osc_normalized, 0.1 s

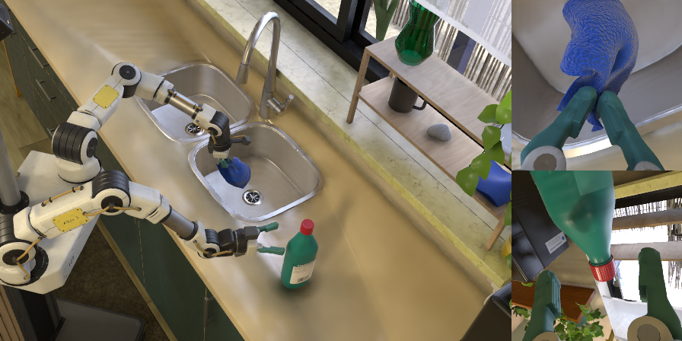R 685 80 1113, 92 39 -4, -39 92 0, 72. L 443 468 953, 16 10 -98, 6 -99 -9, 2. Camera 738 -947 2468, -9 68 -73, 97 22 8

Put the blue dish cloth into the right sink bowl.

[0.000, 0.000, 0.000, 0.000, 0.000, 0.000, -1.00, 0.075, -0.007, -0.136, 0.064, -0.014, -0.173, 0.85]
